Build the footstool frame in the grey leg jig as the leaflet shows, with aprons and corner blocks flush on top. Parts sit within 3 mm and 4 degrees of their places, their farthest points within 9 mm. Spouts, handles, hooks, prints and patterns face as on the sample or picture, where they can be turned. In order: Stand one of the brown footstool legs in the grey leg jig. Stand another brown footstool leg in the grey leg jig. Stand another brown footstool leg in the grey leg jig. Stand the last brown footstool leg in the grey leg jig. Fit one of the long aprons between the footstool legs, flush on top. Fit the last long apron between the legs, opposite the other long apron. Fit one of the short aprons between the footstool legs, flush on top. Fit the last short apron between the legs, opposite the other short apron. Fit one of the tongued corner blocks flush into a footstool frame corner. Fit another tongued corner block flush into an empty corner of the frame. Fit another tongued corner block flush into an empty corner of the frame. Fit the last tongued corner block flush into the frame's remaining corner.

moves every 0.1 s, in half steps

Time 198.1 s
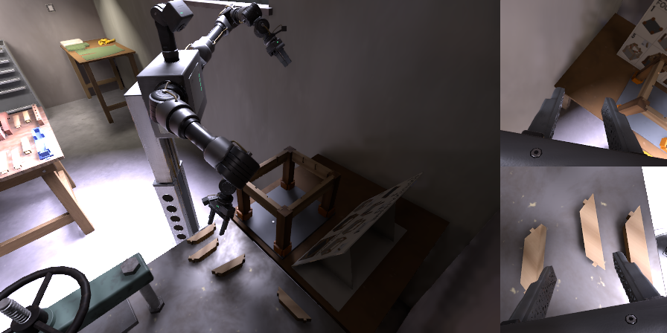C540 R453721410468589469431500572068e487618389 L546604581562573471457500410045e471558653

R451574483504512494500e421568450
R463558488502508496500e440552467
R474540491e459534482
R486522495
hold
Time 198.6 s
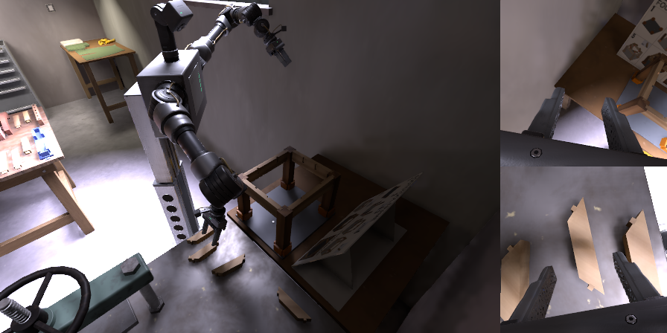C540 R446733408468590472435501576068e473630381 L546604581562573471457500410045e471558653

R500500502502500500500
hold
hold
R500500500
R498510498
R492526492e480522495
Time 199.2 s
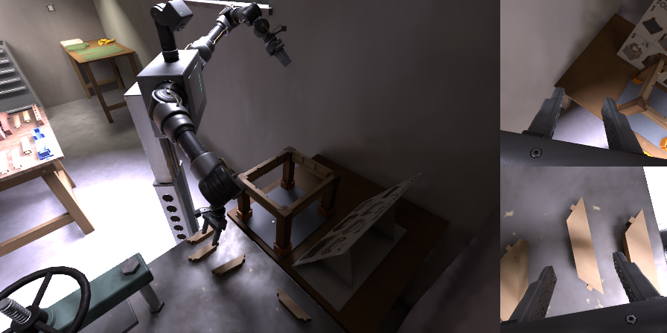C540 R446733408468591473435500576068e473630381 L546604581562573471457500410045e471558653

R487544487e470532492
R481556483
R479560481
R481556483
R483546485
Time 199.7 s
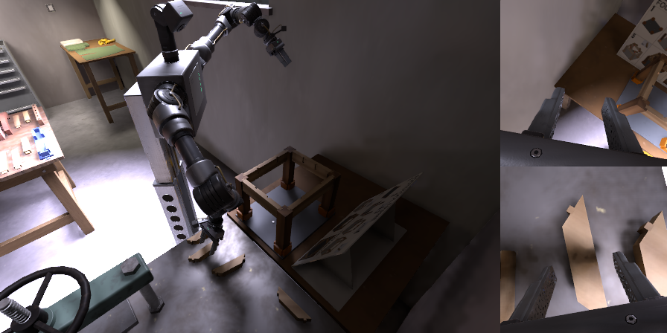C540 R442746404468590472435500576068e467638381 L545604581562573471457500410045e471558653

R489536489
R492524494
R496510498
hold
hold
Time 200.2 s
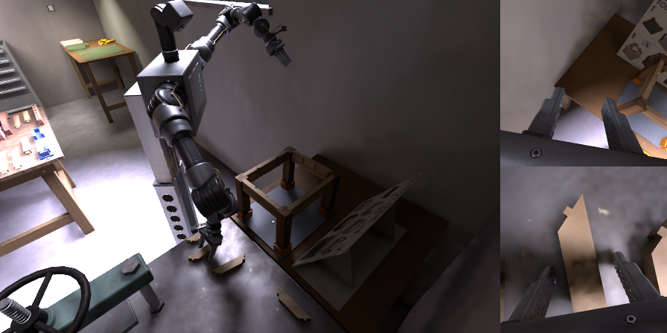C540 R440751402468591472435500576068e465640381 L546604581562573471457500410045e471558653

R500500500500500498460
R500500500500500500460
R500500500500500500460
R500500500500500500460
R500500500500500500460
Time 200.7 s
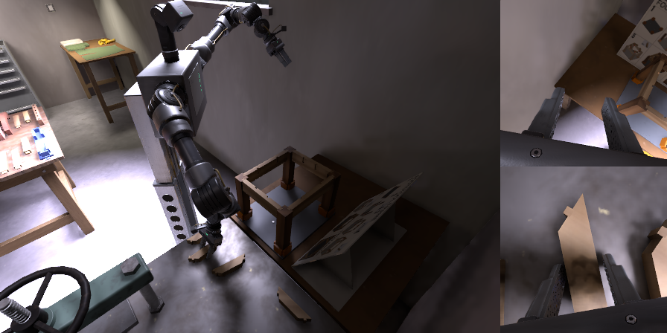C540 R440751402468591472435500576038e465640381 L546604581562573471457500410045e471558653

R500500500500500500462
hold
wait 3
R500480502
R502456502500498500500e487480481
R516430501500492500500e491466477
